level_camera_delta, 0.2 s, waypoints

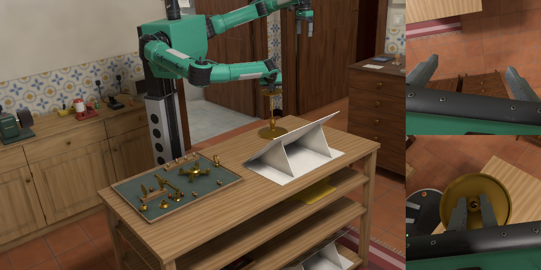R 295 646 2007, 13 71 69, 98 0 -18, 21. L 522 418 2249, 0 100 0, -28 0 96, 110. Base. Camera 902, -4 40 92, 99 10 0

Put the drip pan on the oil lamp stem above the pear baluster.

R500523501500500500479 L500500500 B500500500
